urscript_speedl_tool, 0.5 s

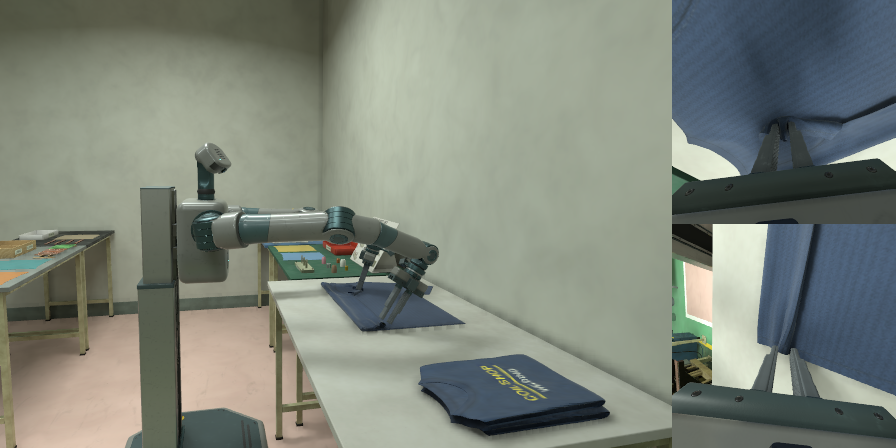R 177 479 1503, -51 85 -14, 82 53 22, 22. L 111 494 2000, -31 95 5, -16 0 -99, 18. Base. Camera 520, 0 11 99, 100 -1 0

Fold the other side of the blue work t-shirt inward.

speedl(in_tool([0.000, 0.030, -0.028, -0.26, 0.00, 0.00]), a=5) # right
rq_move(205) # right
speedl(in_tool([0.047, 0.001, -0.012, 0.01, 0.21, 0.03]), a=5) # left
rq_move(220) # left
set_base([0.000, 0.000, 0.000])
